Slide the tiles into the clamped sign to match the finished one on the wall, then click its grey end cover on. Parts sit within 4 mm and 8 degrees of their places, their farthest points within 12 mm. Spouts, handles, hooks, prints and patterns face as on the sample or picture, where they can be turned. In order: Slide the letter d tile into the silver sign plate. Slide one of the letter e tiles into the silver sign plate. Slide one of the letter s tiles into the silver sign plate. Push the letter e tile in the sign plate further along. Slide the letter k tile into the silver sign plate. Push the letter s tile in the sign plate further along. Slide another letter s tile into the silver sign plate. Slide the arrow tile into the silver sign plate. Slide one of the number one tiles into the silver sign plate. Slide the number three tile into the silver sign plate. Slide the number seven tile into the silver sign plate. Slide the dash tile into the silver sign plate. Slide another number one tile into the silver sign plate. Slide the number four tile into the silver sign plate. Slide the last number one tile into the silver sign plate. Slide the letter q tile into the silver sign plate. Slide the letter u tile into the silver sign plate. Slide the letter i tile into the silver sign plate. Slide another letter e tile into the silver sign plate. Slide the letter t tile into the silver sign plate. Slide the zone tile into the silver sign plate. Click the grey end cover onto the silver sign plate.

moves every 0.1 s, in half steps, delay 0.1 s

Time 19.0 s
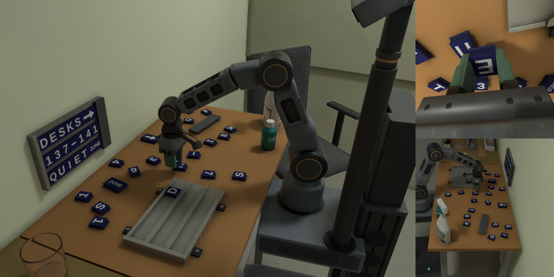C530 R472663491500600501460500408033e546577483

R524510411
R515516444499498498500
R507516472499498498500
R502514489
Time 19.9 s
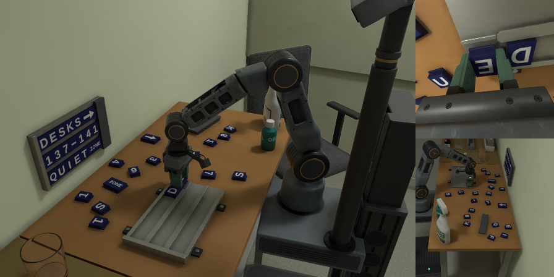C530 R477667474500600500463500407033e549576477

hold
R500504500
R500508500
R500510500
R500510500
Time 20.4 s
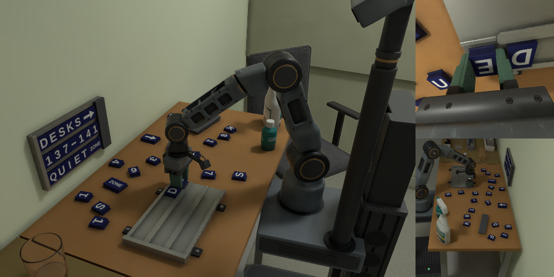C530 R477669474500600500463500407033e549576477

R500508500
R500508500
R499506496
R496504489
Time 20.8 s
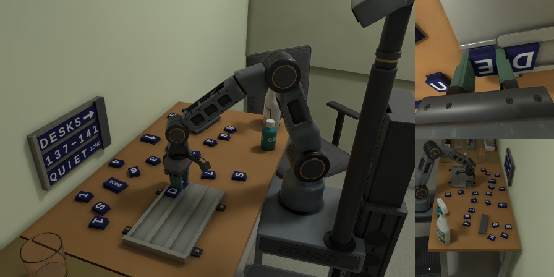C530 R477670474500600500463500407033e548576477

R491504474500500500500
R484504461
R482504455
R485504457500500500510
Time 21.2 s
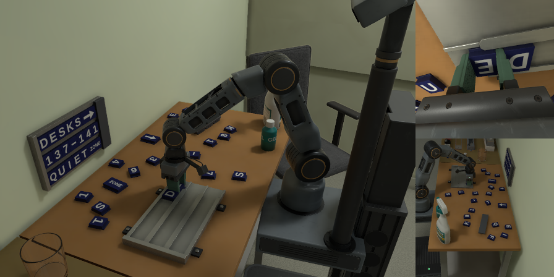C530 R474670468500600500463500407033e546577476

R490504470500500500505
R494504483
R497504492
hold
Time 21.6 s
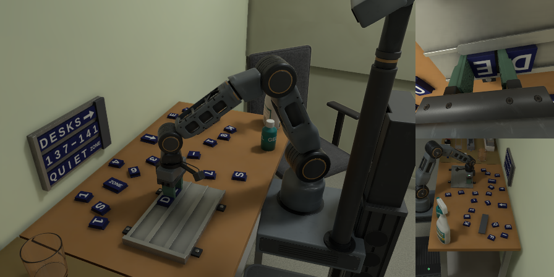C530 R472670462500600500463500407038e544578473

hold
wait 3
R500490500
R500478500
R505472502
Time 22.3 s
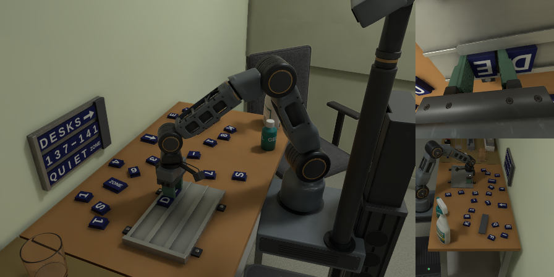C530 R472670462500600500463500407038e544578473

R515472507499500498510
R536474519499498496500
R561478530497494492500
R583486539497492491500
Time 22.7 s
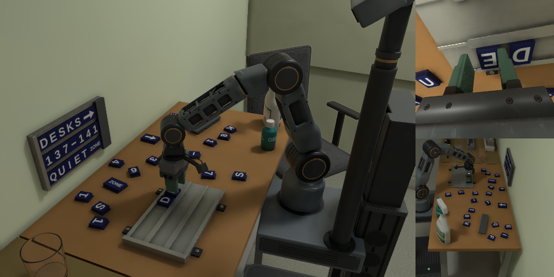C530 R476664464501600500463500407038e550576475

R598494546497492491500
R606498550496492489500
R609498551496492489500
R607498552498492488500
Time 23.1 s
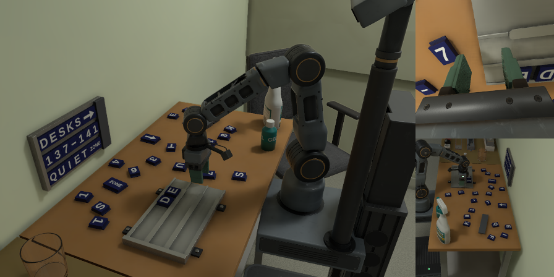C530 R496662473508600497469500405048e566572478

R604498551498492488500
R592502545498492488500
R574508536499494490500
R546512522500496494500
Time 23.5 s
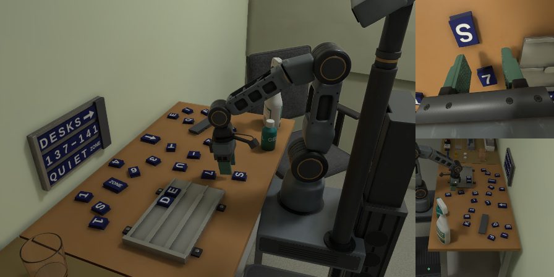C530 R518662483516599495475499403048e583571478

R523512511
R508510504501498497500
R503506501
R500504500
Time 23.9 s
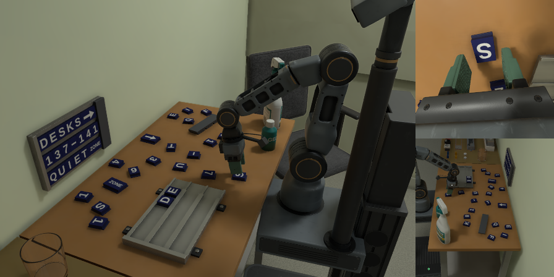C530 R525664486519598495477500403048e586571477

hold
hold
hold
R503506501
R504512501
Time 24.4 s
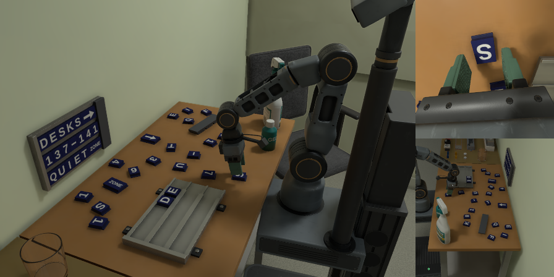C530 R525665486519598495477500403048e586571477

R508524499
R509532497500500500476
R506524498
R504512499
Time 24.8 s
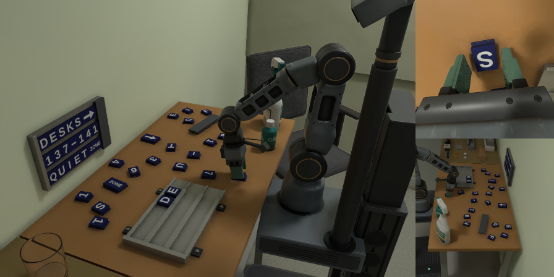C530 R527670486519598495477500403048e584571477

R502506499
R500502500
hold
hold
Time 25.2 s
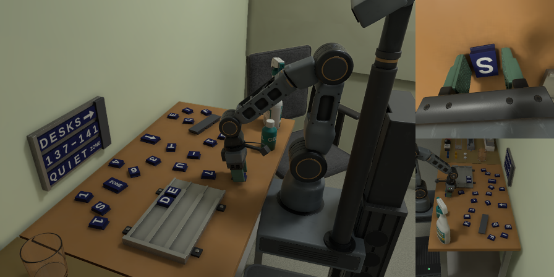C530 R527671486519598495477500403048e583571477

hold
hold
hold
R500488500
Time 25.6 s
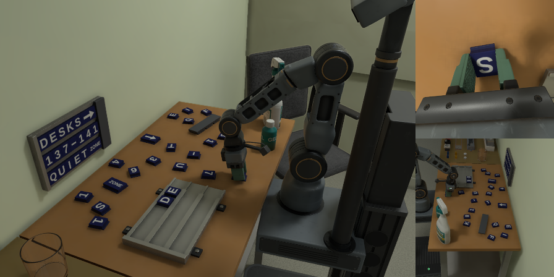C530 R527671486519598495477500403033e583571477

R500474500
R493468498
R482468496
R456472488500504500500
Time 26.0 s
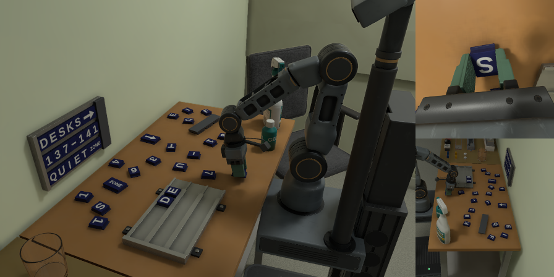C530 R527667486519598496477500403033e586571477

R426478481500508500500
R398490474499508498500
R380498470498510501500
R373502468499512503500
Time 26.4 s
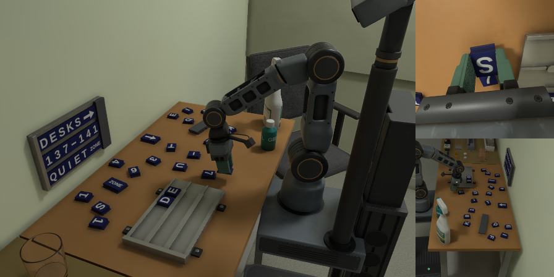C530 R512662482520598495473501404033e574571479

R374504467499512503500
R390508470500510500500
R412512477500508500500
R445516487
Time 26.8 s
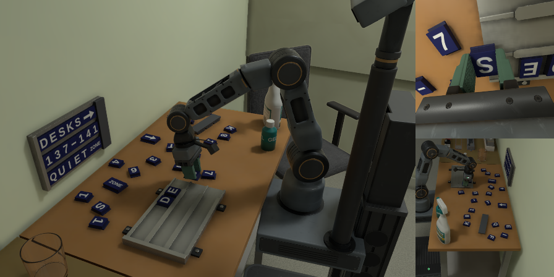C530 R485663476519598493465501406033e550576479

R473518495499502503500
R489512498
R497508499
hold
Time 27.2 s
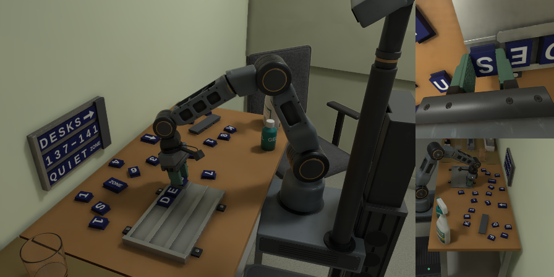C530 R477666474519598492463500407033e542579478

hold
hold
R501502502
R501506502
R501508502
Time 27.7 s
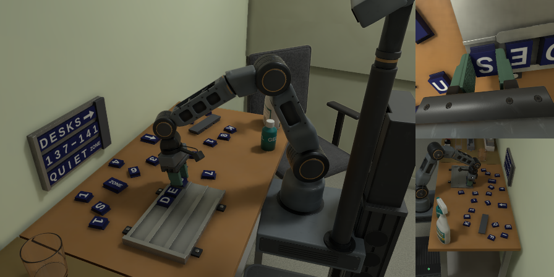C530 R477667474518598492463500407033e542579478

R500510500
R500508500
R500506500
R499504496
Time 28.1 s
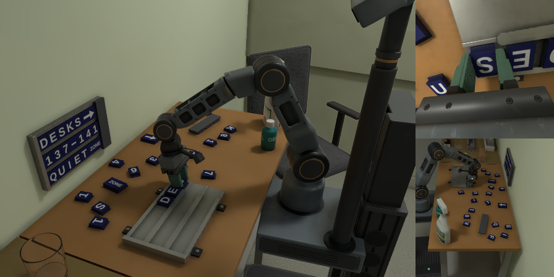C530 R477668474518598492463500407033e542579478

R496502489
R491502474
R485502463
R483502457
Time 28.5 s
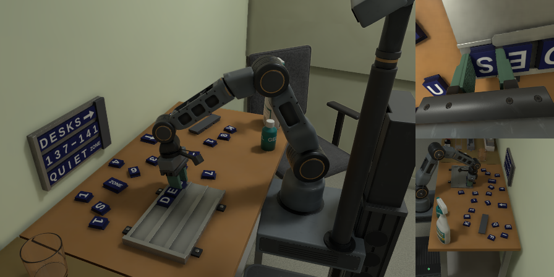C530 R476669471518598493463500407033e541580477

R485502457500500500510
R489502468500500500505
R493502481
R497502492
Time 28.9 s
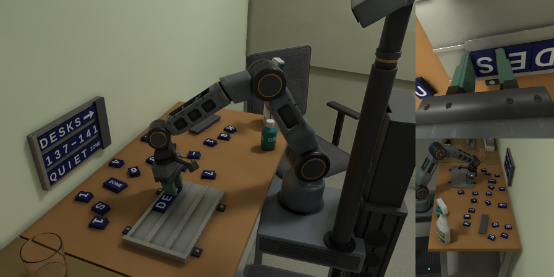C530 R473669463519598493463501407033e538581474

hold
hold
hold
hold
hold
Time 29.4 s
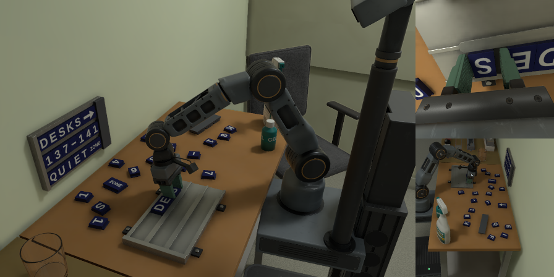C530 R473669462518598493463500407043e538582474

hold
hold
R500490500
R501480502
R502474506
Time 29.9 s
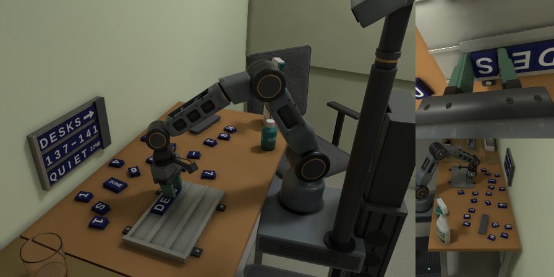C530 R473668462518598493463500407038e538581474

R508472516500502500510
R518476540501504502500
R530482568501506504500
R543490593501510504500
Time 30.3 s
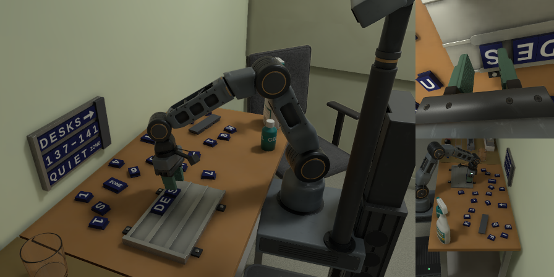C530 R474663466518598493461500408042e542579476

R550498608502512506500
R552500615504512505500
R554500619504510505500
R554500621504510505500
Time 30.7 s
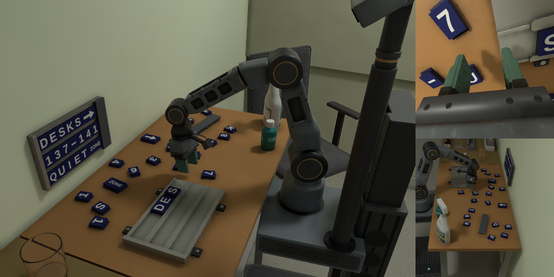C530 R485662488513599493454499411048e553575482

R556500620504512505500
R556502618506512504500
R554502619506512504500
R554502621506512504500
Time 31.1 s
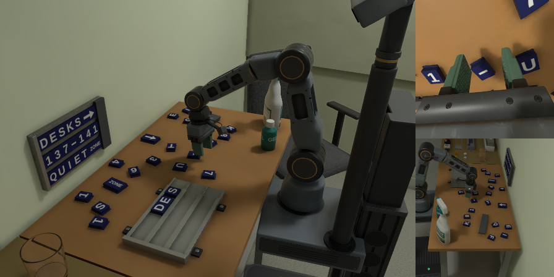C530 R497662514508599494447499415048e560573486

R556500620506512504500
R556500620506512504500
R554502621506512504500
R554504621506510504500
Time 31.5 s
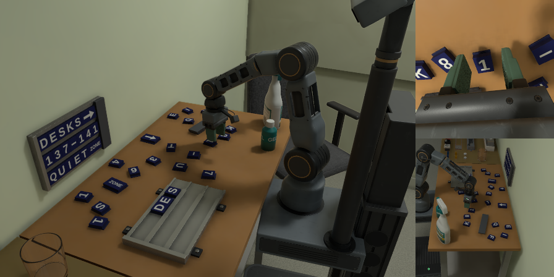C530 R509662539504600496439499421048e563573492

R553504617505510502500
R548506602505510502500
R536510581503508503500
R524514551503506501500
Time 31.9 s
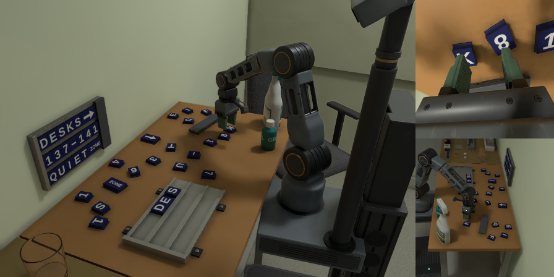C530 R520663563501600499433500426048e562576501

R512514528
R502510512
R499506503
hold
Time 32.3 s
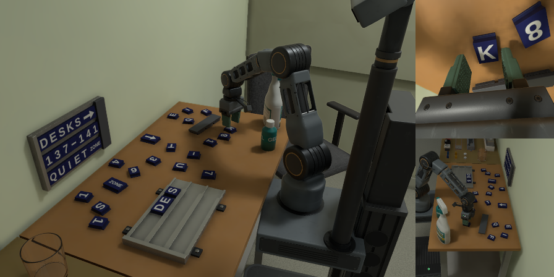C530 R524665571500600500431500427048e561577506

hold
hold
R499506498
R499514496
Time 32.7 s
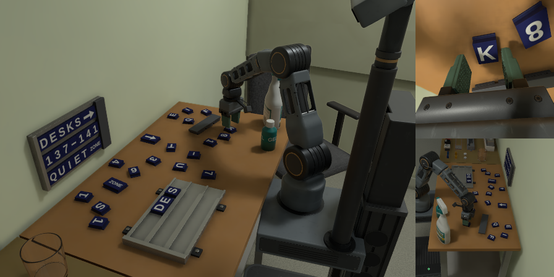C530 R524666570500600500431500427048e561578506

R499524496501498502500
R499532496501498502476
R499526498
R500514500
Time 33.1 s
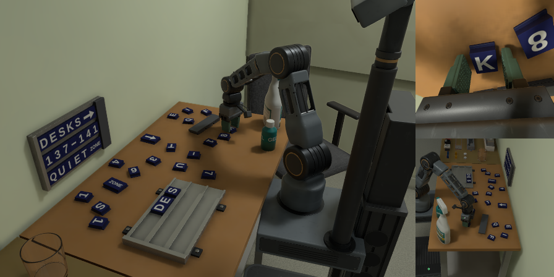C530 R524671570500600500432500427048e560578507

R500504500
hold
hold
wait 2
R500488500
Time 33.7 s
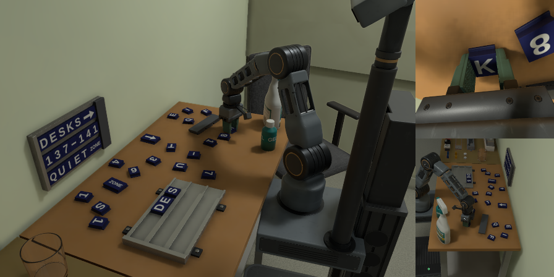C530 R523672570500600500432500427033e560579508

R499476498
R499468496500496500500
R494468489500488500500
R487470475500472500500
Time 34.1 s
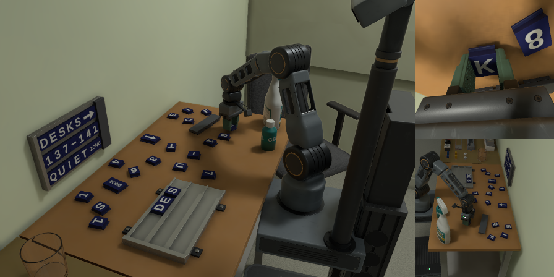C530 R523668569500600500433500426033e561578506

R479478457499456498500
R471488440502438499500
R464496428500426500500
R463498424500422500500
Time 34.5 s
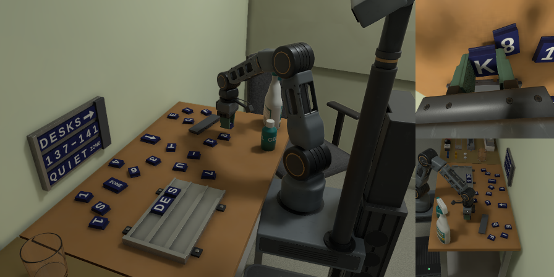C530 R519663561500600501460501408033e562575499

R463500424500420500500
R463500424500420500500
R463500422498420501500
R463500422498420501500
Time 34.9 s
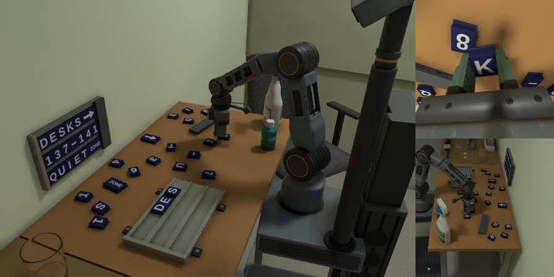C530 R511663544500600501519501402033e564573492

R463500424500422500500
R461498424500422500500
R461500423500420500500
R463500422498420501500
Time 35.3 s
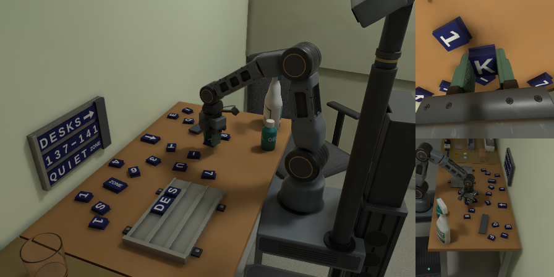C530 R503663527500600501571500430033e564572487

R463500424498420501500
R463500424500420500500
R463500422500420500500
R463500422498420501500
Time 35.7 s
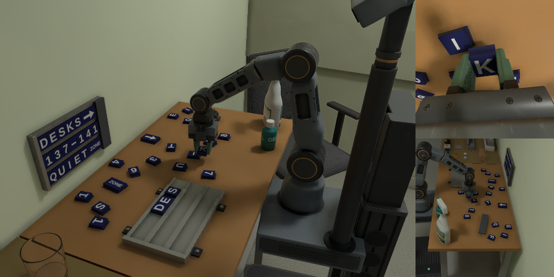C530 R495663511500600500599500484033e563572484

R461500424498420501500
R463500424500422500500
R463500424500422500500
R463500424498420501500
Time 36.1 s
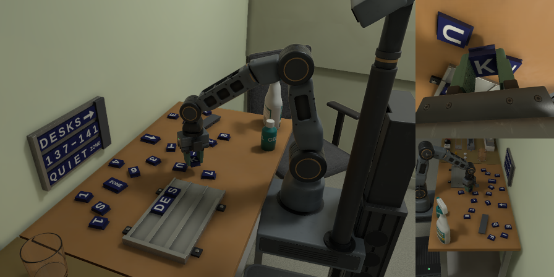C530 R486663494500600500590499543033e559573482

R464502426498422501500
R469506435498434501500
R476512449500448500500
R483516470501466502500
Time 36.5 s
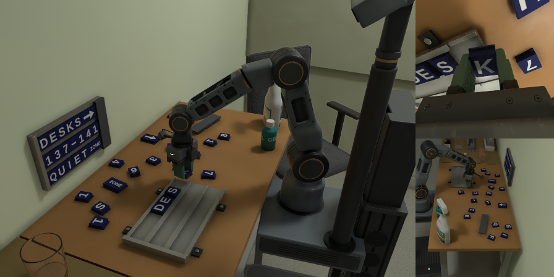C530 R479664478501600500553500585033e553575478

R490516484499482503500
R496512495
R500508500
hold
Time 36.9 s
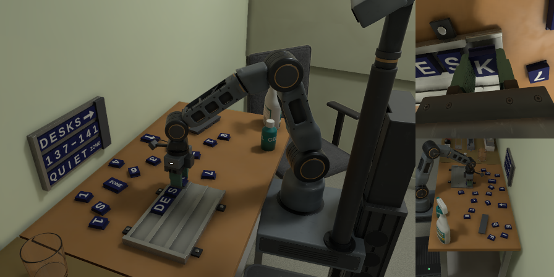C530 R476667474500600500537500593033e549576477

hold
hold
R498502501
R498506501502500499500
R498510501
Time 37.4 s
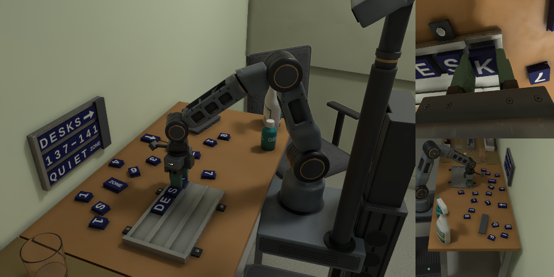C530 R476668474500600500537500593033e549576477

R500510500
R500508500
R500506500
R499504496
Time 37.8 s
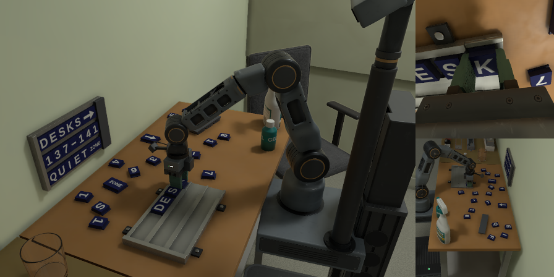C530 R476670474500600501537499593033e548576477

R496502489
R492502475
R485502463
R482502455
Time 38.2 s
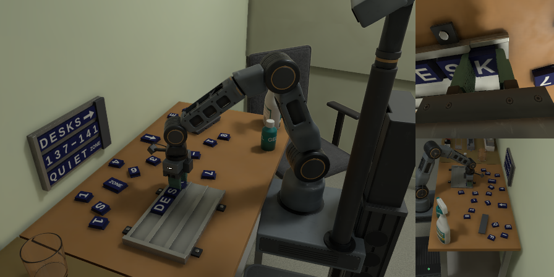C530 R475670471500600501537499593033e547577476

R485502457498500501510
R490502470498500501505
R494502483
R497502491
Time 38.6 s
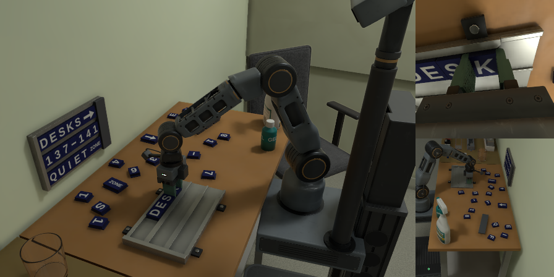C530 R472670463500600500537499593033e544578474

R499502496500500500500
R500500500
hold
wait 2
R500490500
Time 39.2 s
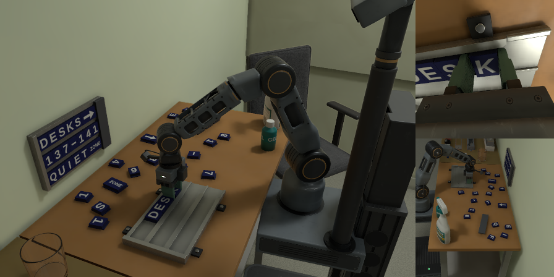C530 R472670462500600500537500593038e543579473

R500478500
R493472498
R481472494501502502507
R454476484502506506500
